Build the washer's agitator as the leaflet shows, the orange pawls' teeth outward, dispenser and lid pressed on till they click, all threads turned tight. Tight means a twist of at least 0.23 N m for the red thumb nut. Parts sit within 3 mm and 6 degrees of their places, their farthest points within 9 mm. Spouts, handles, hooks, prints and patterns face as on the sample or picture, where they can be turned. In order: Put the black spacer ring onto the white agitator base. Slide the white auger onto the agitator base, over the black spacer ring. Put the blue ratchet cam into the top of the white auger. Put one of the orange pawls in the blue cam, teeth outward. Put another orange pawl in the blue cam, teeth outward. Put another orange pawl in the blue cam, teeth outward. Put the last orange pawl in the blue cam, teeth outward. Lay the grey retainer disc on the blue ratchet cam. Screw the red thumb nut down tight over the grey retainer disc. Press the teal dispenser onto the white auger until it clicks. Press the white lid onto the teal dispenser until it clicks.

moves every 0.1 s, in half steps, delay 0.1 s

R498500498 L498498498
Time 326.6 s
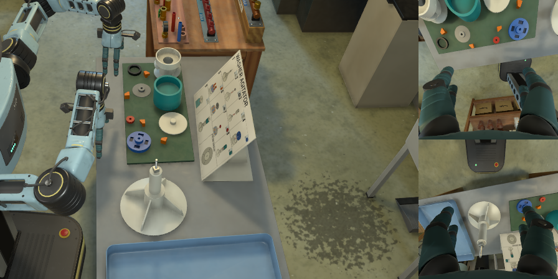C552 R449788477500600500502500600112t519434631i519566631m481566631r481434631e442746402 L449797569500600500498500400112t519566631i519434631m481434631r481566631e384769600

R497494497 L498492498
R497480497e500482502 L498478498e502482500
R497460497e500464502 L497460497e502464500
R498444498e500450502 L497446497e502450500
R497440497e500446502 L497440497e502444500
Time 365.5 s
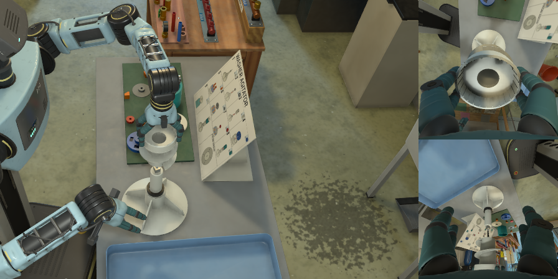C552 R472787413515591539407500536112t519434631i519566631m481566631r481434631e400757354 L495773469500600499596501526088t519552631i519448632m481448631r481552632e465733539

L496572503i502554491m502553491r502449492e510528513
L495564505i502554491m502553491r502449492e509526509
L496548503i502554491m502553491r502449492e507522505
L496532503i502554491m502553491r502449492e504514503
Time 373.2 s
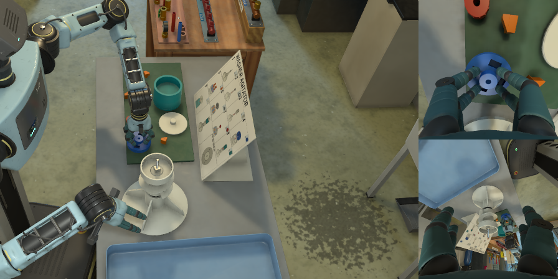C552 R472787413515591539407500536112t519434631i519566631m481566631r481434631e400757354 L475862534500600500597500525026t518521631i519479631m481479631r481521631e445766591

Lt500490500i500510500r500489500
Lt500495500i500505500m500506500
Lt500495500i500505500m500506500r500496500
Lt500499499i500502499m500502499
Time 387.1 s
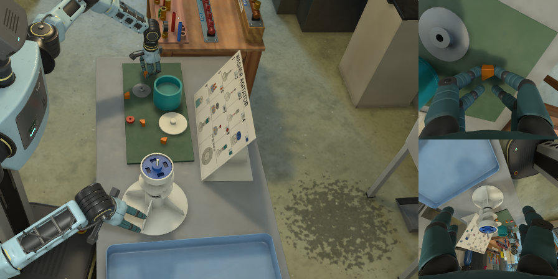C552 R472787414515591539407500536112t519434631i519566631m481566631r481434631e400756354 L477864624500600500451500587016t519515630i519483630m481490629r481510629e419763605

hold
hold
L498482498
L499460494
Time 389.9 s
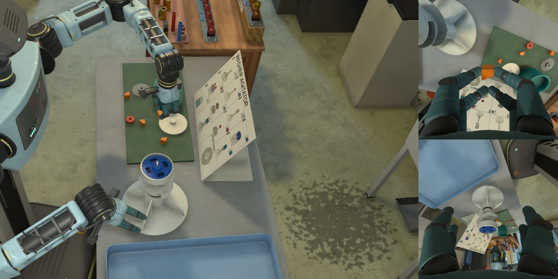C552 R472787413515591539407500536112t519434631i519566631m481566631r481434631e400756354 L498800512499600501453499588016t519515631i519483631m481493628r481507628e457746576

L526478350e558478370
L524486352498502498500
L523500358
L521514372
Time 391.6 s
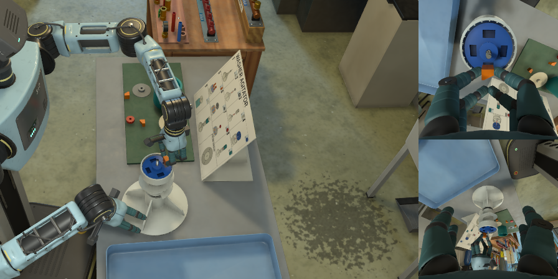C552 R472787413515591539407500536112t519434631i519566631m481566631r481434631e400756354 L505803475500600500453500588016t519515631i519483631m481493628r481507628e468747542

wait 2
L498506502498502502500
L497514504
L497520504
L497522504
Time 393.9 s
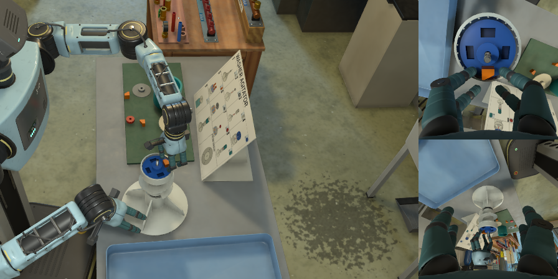C552 R472787413515591539407500536112t519434631i519566631m481566631r481434631e400756354 L505807475499600499455500589037t519526631i519472631m481478630r481522631e469749542

L494450527501494496500i500502500e493468523
L493462554503486494500t500499500i500502500m500498501r500502501
L489488583505476493500m500498500r500502500
L488522607507468491500
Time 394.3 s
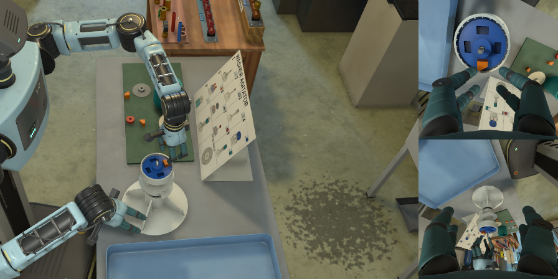C552 R472787413515591539407500536112t519434631i519566631m481566631r481434631e400756354 L505801481502600500449501586034t519525631i519475631m481476631r481524631e467744549

L486548619510464489500i500501500
L486568621512462487500
L484578619512462487500e475520579
L483584615512460487500e475520569
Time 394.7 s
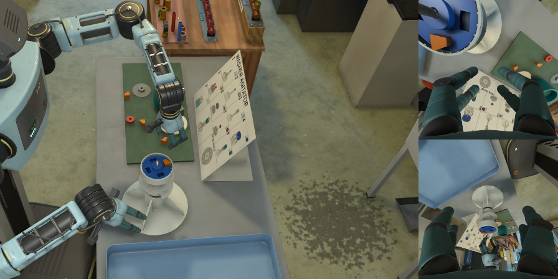C552 R472787413515591539407500536112t519434631i519566631m481566631r481434631e400756354 L503811500508599507433500574033t519525631i519475631m481476631r481524631e464747564

L483588611513460490500e473524565
L486592609513460490500e477526551
L486596607515460490500
L486600605515462492500
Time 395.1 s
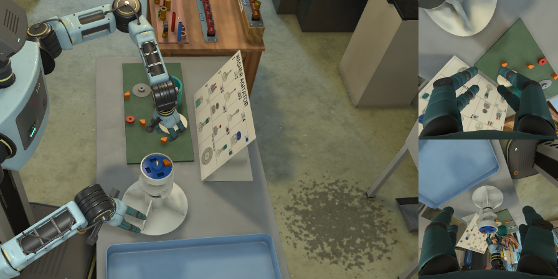C552 R472787413515591539407500536112t519434631i519566631m481566631r481434631e400756354 L501825518511598516418500557033t519525631i519475631m481476631r481524631e459751574

L487602601515462492500
L487604595515462492500
L490606587515462492500
L491598571515466494500
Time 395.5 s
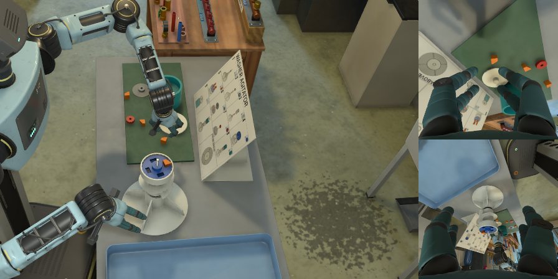C552 R472787413515591539407500536112t519434631i519566631m481566631r481434631e400756354 L499842534511596527408500539033t519525631i519475631m481476631r481525631e457757579

L493582552511474495500
L494556529508482497500e508522487
L496532516
hold
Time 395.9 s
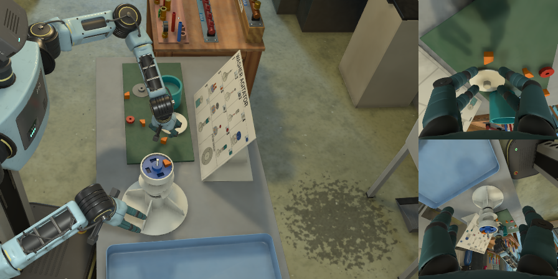C552 R472787413515591539407500536112t519434631i519566631m481566631r481434631e400756354 L499853541509594533404499527033t519525631i519475631m481476631r481525631e458762577

hold
hold
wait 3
L498498498
hold
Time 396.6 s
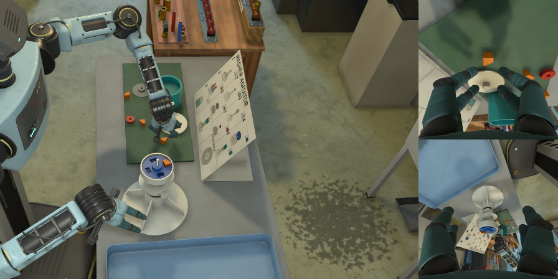C552 R472787413515591539407500536112t519434631i519566631m481566631r481434631e400756354 L499854541509594533404500526033t519525631i519475631m481476631r481525631e458762577

hold
hold
hold
L500510502
L500522502
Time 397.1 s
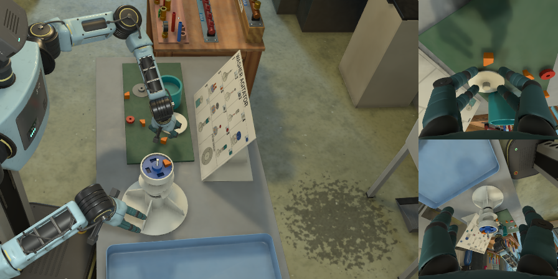C552 R472787413515591539407500536112t519434631i519566631m481566631r481434631e400756354 L499854540509594533404500526033t519525631i519475631m481476631r481525631e458762577

L500532502
L498536502498502498500
L498534500
L498530500
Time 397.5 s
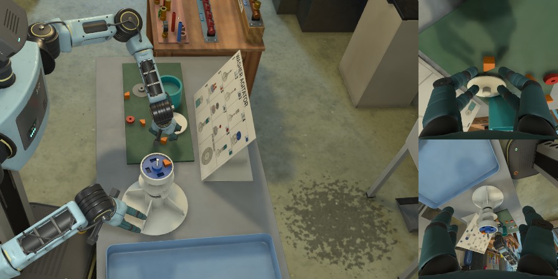C552 R472787413515591539407500536112t519434631i519566631m481566631r481434631e400756354 L499859540509594533404500527033t519525631i519475631m481476631r481525631e458765576

L498520502500500500500
hold
hold
Lt500494500i500506500m500505500r500494500
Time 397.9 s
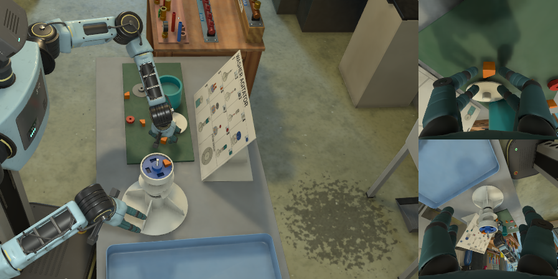C552 R472787413515591539407500536112t519434631i519566631m481566631r481434631e400756354 L499862541509594533404500527033t519525631i519475631m481476631r481525631e459767575

Li500510500m500510500r500490500
Lt500494500i500505500r500493500
Lt500494500i500505500m500505500r500495500
Lt500498499i500502499
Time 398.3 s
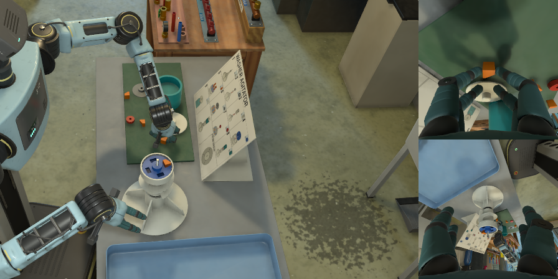C552 R472787413515591539407500536112t519434631i519566631m481566631r481434631e400756354 L499862541509594533404500527019t519518631i519482631m481484631r481517631e459767575

Lt500495498i500508498m500506498r500493498
Lt500493497i500513495m500510496r500489496
Lt500491497i500514495m500511495r500488495
Li500514495
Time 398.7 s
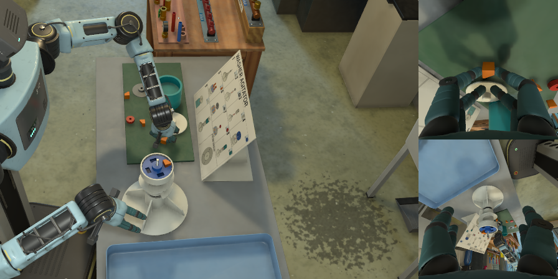C552 R472787413515591539407500536112t519434631i519566631m481566631r481434631e400756354 L499862541509594533404500527016t519516631i519484631m481492628r481508628e459767575

Lm500505498
Lm500503499r500497499
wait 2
L498482500
L498460498500498500500
L499424494500490500500e496464512
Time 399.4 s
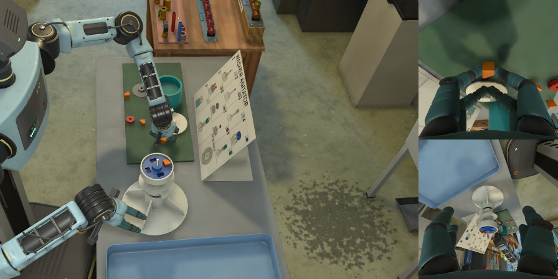C552 R472787413515591539407500536112t519434631i519566631m481566631r481434631e400756354 L499861541509594533404500527015t519516631i519484631m481493627r481506627e458766576

L497396490500482500500e496454512
L495376477500474500500e499446508
L493366465500470500500e503446496
L490364450500468500500e511446481
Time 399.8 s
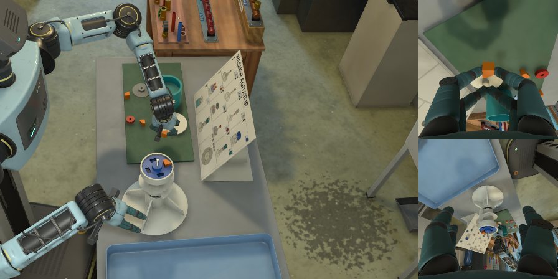C552 R472787413515591539407500536112t519434631i519566631m481566631r481434631e400756354 L499845538506594533402501518015t519516631i519484631m481493627r481506627e458758577

L490366436500466500500
L488372424500466502500
L485380413500464502500
L483390403502464502500
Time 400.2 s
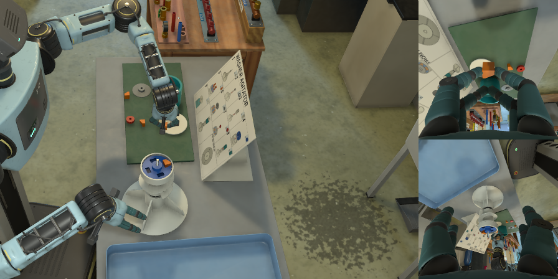C552 R472787413515591539407500536112t519434631i519566631m481566631r481434631e400756354 L497824528501594533400501499015t519516631i519484631m481493627r481506627e460750572

L482398393502464502500
L479408384500466500500
L480416378500466500500e528470397
L477428372500466500500e523472390
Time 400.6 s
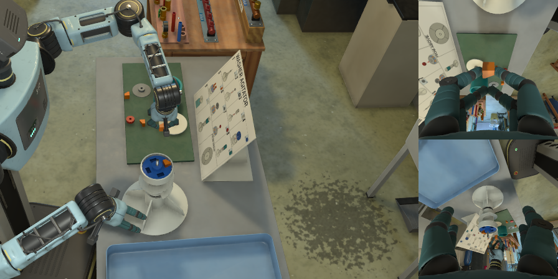C552 R472787413515591539407500536112t519434631i519566631m481566631r481434631e400756354 L495808511493594533402500480015t519516631i519484631m481493627r481506627e465745559

L477440370500466500500e514464381
L477458372498468500500e508472380
L480478380498470500500e501482387
L484502407498476500500
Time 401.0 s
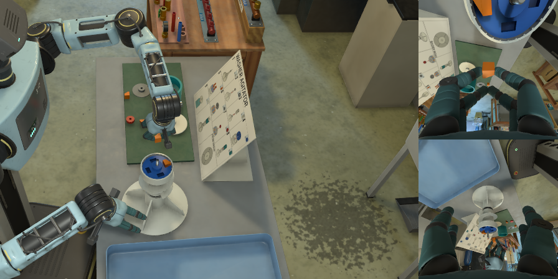C552 R472787413515591539407500536112t519434631i519566631m481566631r481434631e400756354 L491799490487594532407500462015t519516631i519484631m481493627r481506627e467740540

L488518436498482500500
L492520467
hold
hold
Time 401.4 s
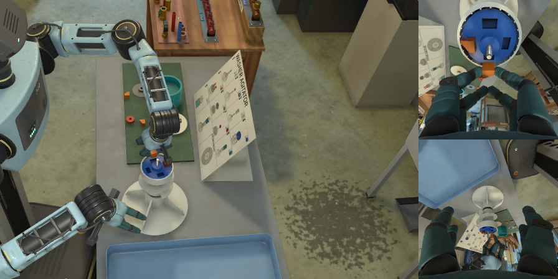C552 R472787413515591539407500536112t519434631i519566631m481566631r481434631e400756354 L490800479484594530412500453015t519516631i519484631m481493627r481506627e467742532

L498502502
hold
hold
hold
L497500504500498500500
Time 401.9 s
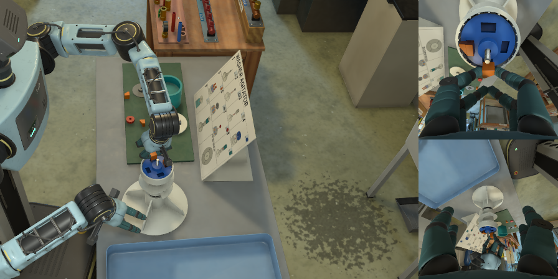C552 R472787413515591539407500536112t519434631i519566631m481566631r481434631e400756354 L490801479484594530412500453015t519516631i519484631m481493627r481506627e467742532

L497500506
hold
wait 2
L497508504498500498500
L497516506
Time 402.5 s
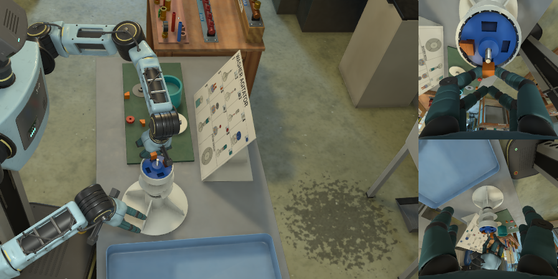C552 R472787413515591539407500536112t519434631i519566631m481566631r481434631e400756354 L489801479484594530412500452015t519516631i519484631m481493627r481506627e467742533

L497520506
L499520506498502500500
L499520504
L500520502
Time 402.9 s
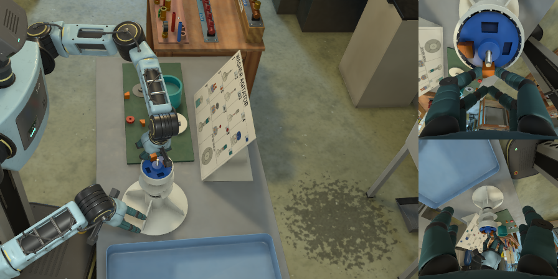C552 R472787413515591539407500536112t519434631i519566631m481566631r481434631e400756354 L490804479484594529412500453015t519516631i519484631m481493627r481506627e467743533

L498514502
hold
hold
hold
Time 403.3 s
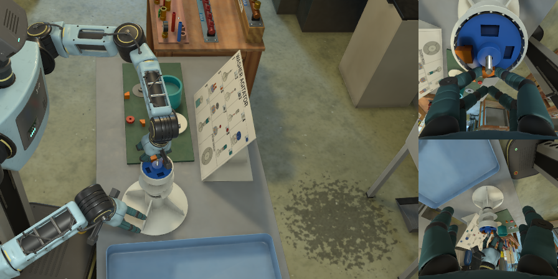C552 R472787413515591539407500536112t519434631i519566631m481566631r481434631e400756354 L490806479485595529412500453015t519516631i519484631m481493627r481506627e468744533

Lt500496499i500507498m500502500r500499500
Lt500501500i500501500m500499500r500499500
Lt500502500i500498500m500498500r500502500
Lt500504500i500496500m500496500r500504500
Lt500506500i500493500m500491501r500510501
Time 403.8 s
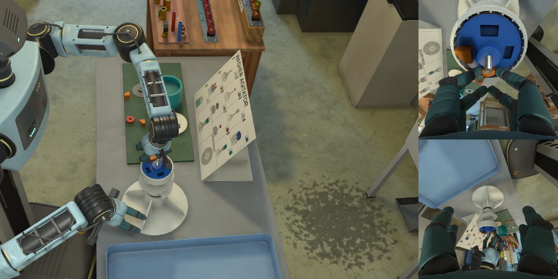C552 R472787413515591539407500536112t519434631i519566631m481566631r481434631e400756354 L490806479485595529412500453019t519518631i519483631m481491628r481508628e468744533

Lt500507500i500492500m500489502r500512502
Lt500507500i500492500m500490502r500511502
Lt500505500i500494500m500493502r500508502
L497492506t500504501i500495501m500495502
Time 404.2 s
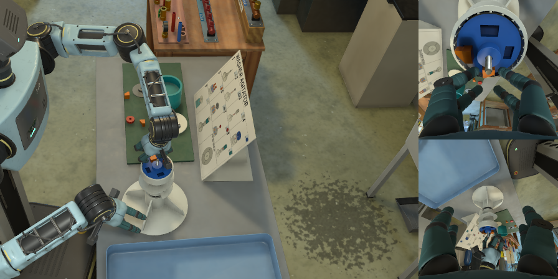C552 R472787413515591539407500536112t519434631i519566631m481566631r481434631e400756354 L490807479485595529412500453033t519525630i519476630m481480630r481520630e468744533

L497476508t500500501i500501500m500500501r500500501
L491468523t500496499i500506499m500503499r500497499
L484470546500502500500t500496499i500506499m500502499r500498499
L476486577500504500500t500499500i500499500m500496500r500504500e494478576
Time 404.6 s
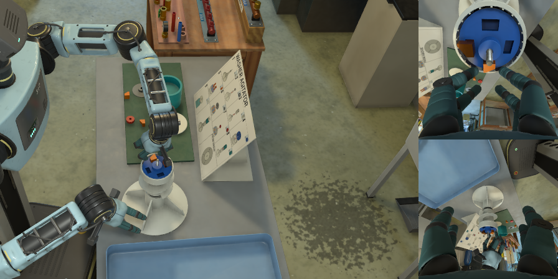C552 R472787413515591539407500536112t519434631i519566631m481566631r481434631e400756354 L489803482485595529411500453028t519523630i519479630m481481630r481519630e467742537

L470504607500506500500m500495501r500505501
L463522626502508500500i500496501
L460534636502508502500
L458544638502508502500
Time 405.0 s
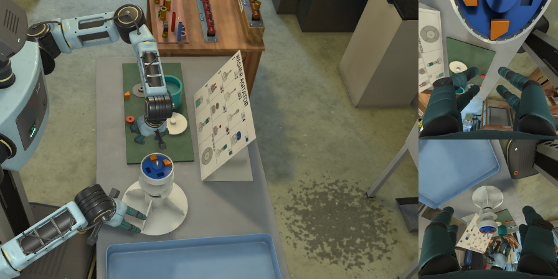C552 R472787413515591539407500536112t519434631i519566631m481566631r481434631e400756354 L484805500487595529410501457032t519524631i519476631m481476631r481524631e465741555

L456548637502508502500
L456552637502508502500e450520618
L456552637502508502500e440522615
L458554636502508502500e433524608
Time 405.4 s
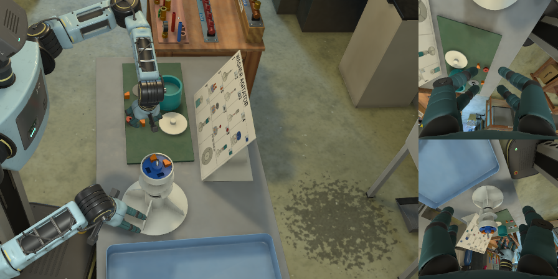C552 R472787413515591539407500536112t519434631i519566631m481566631r481434631e400756354 L478813522487594530408500461033t519524631i519475631m481476631r481524631e458744575

L458556636502508500500
L458558634502508500500
L458560634502510500500
L458562632502510502500
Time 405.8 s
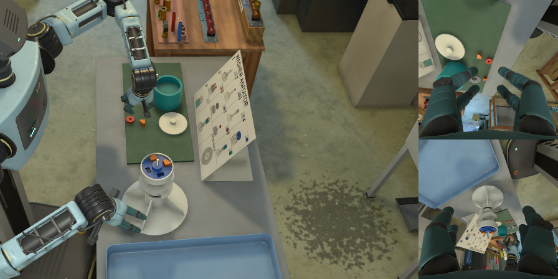C552 R472787413515591539407500536112t519434631i519566631m481566631r481434631e400756354 L471822543489594531406500465033t519524631i519475631m481476631r481524631e444749592

L458564632502510502500
L459566630502508500500
L457568629502508500500
L459570630502508500500
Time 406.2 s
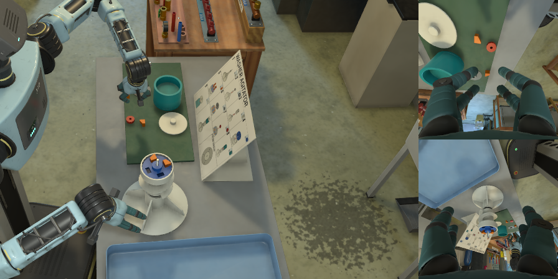C552 R472787413515591539407500536112t519434631i519566631m481566631r481434631e400756354 L465832563490594532405500470033t519524631i519475631m481476631r481524631e426757603

L459572628502510500500
L461574626502510500500
L462578620502510500500e415512515
L466576602e443502507
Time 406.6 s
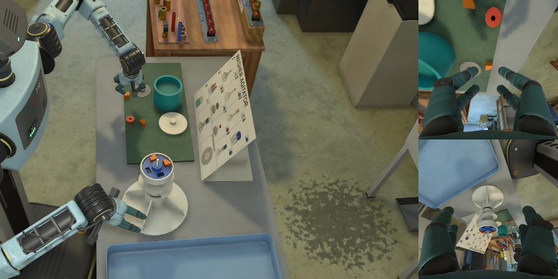C552 R472787413515591539407500536112t519434631i519566631m481566631r481434631e400756354 L460844583491594532403500474033t519524631i519475631m481476631r481524631e408762607

L474568577502506500500
L483550550502504498500
L491528525502504498500
hold
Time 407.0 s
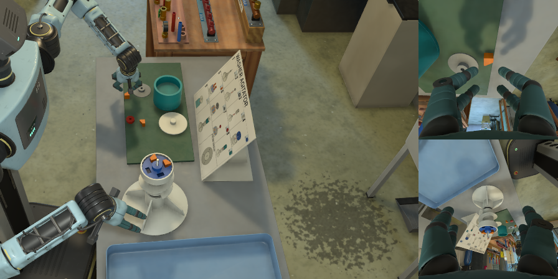C552 R472787413515591539407500536112t519434631i519566631m481566631r481434631e400756354 L457853593492594533403500477033t519524631i519475631m481476631r481524631e405762608

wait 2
L498500500
hold
L498500498
hold
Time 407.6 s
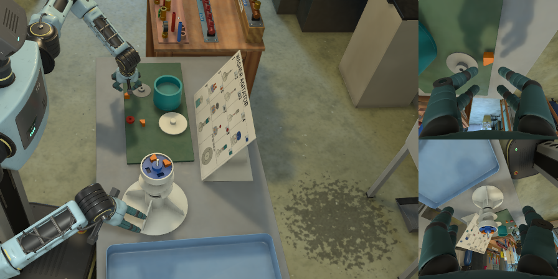C552 R472787413515591539407500536112t519434631i519566631m481566631r481434631e400756354 L456854594493594533403500478033t519524631i519475631m481476631r481524631e404762608

hold
L498500498
hold
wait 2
L498510500
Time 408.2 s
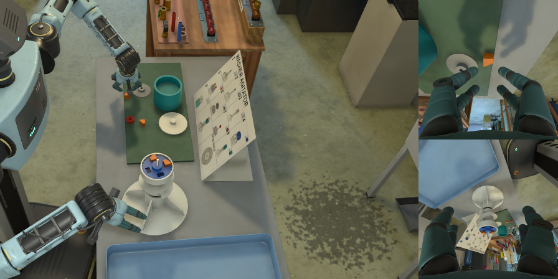C552 R472787413515591539407500536112t519434631i519566631m481566631r481434631e400756354 L456854593493594533403500478033t519524631i519475631m481476631r481524631e405762608

L500520500
L500530502
L500534502
L498534500
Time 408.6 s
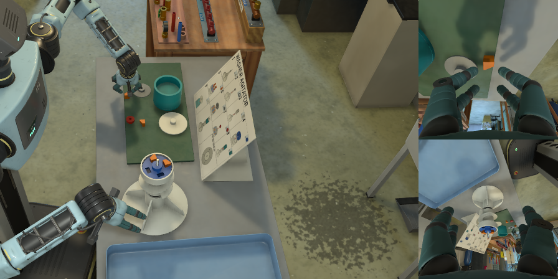C552 R472787413515591539407500536112t519434631i519566631m481566631r481434631e400756354 L457858593492594534403500478033t519524631i519475631m481476631r481524631e408762607

L498528500
L498518500
hold
hold
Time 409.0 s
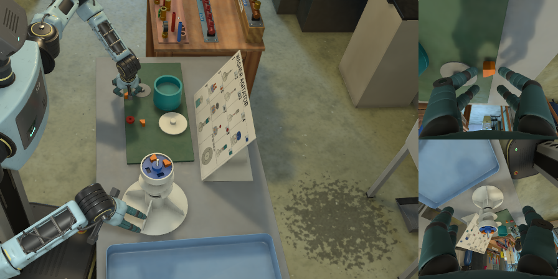C552 R472787413515591539407500536112t519434631i519566631m481566631r481434631e400756354 L457862593492594534403500478033t519524631i519475631m481476631r481524631e411762607

Lt500494500i500506500m500506500r500494500
Lt500499500i500502500m500502500r500498500
Lt500495499i500508498m500508498r500492498
Lt500495500i500505500m500505500r500495500
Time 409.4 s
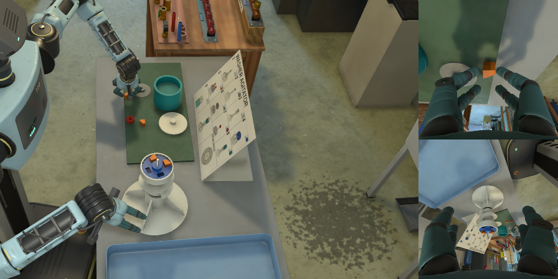C552 R472787413515591539407500536112t519434631i519566631m481566631r481434631e400756354 L457862593493594533403500478026t519521631i519479631m481479631r481521631e411762607

Lt500496500
Lt500496501i500503501m500503501r500497501
Lt499500500i500499500m500499500r500501500
Lt500497499i500505499m500504499r500496499
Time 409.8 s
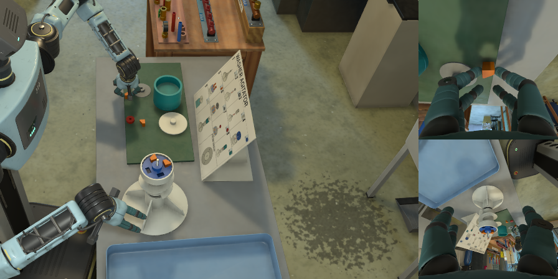C552 R472787413515591539407500536112t519434631i519566631m481566631r481434631e400756354 L457862593493594533403500478019t519517631i519482631m481484631r481516631e410762607

L498500500t500494497i500510496m500509496r500491496
Lt500492497i500513495m500512496r500488496
hold
Lt500492498i500512496m500506498
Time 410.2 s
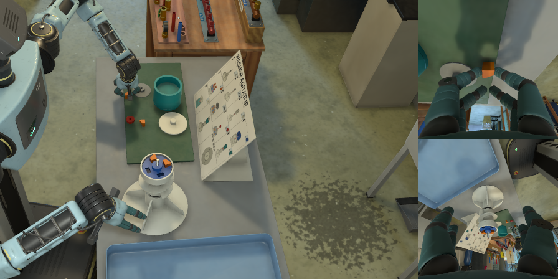C552 R472787413515591539407500536112t519434631i519566631m481566631r481434631e400756354 L457862593493594533403500478016t518516630i519484630m481493628r481507628e411762607

hold
hold
L498482498
L501462494500504500500
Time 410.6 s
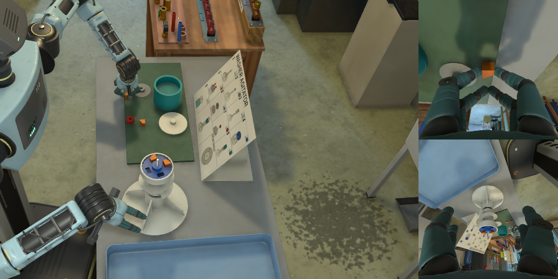C552 R472787413515591539407500536112t519434631i519566631m481566631r481434631e400756354 L457862593492594533403500478016t518515631i519484631m481494628r481507628e410762607

L507434477500518500500
L514414457500536500500
L525404435500552502500
L533400416500564502500
